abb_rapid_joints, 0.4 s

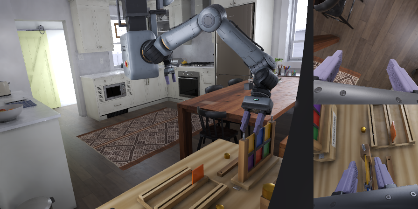R joints -48 130 -18 81 -63 26 67, 230 -740 207, -55 -30 -78, -47 88 0, 37. L joints -15 105 6 131 -66 5 -97, 347 388 219, 10 -9 -99, -79 -61 -2, 94. Torso joints 597. Base. Camera -281 -1336 520, 26 93 -26, 95 -29 -8
T_ROB_R: MoveAbsJ [-47.5,129.9,-18.1,81.1,-62.9,26.1,67.4], vmax, fine, tool0;
T_ROB_R: g_MoveTo 36.8;
T_ROB_L: MoveAbsJ [-14.8,105.1,6.0,130.8,-65.7,5.0,-97.3], vmax, fine, tool0;
T_ROB_L: g_MoveTo 94.0;
Set_torso [597.4];
Set_base [0.0,0.0,0.0];

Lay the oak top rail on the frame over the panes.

T_ROB_R: MoveAbsJ [-31.2,133.5,-27.1,104.6,-54.8,3.1,57.4], vmax, fine, tool0;
T_ROB_L: MoveAbsJ [-15.2,105.1,6.0,130.8,-65.4,4.7,-97.3], vmax, fine, tool0;
Set_torso [599.3];
Set_base [-0.1,-0.2,0.0];
